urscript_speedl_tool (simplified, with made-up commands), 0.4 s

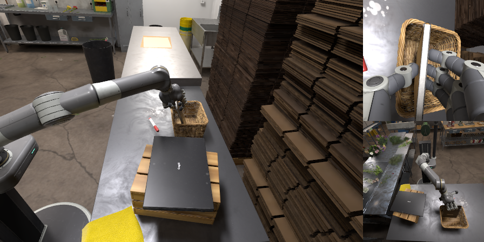R 15 575 900, 31 79 52, 89 -44 13, 7, tips 0 -20 174, 30 14 174, 0 10 177, -30 8 177. Camera 761, 4 61 79, 100 -6 0

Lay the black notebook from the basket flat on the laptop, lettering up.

speedl(in_tool([0.002, 0.000, -0.003, 0.00, 0.00, 0.00]), a=5)
rq_move(255)
set_thumb([0.000, 0.000, 0.000])
set_index([0.000, 0.000, 0.000])
set_middle([0.000, 0.000, 0.000])
set_ring([0.000, 0.000, 0.000])
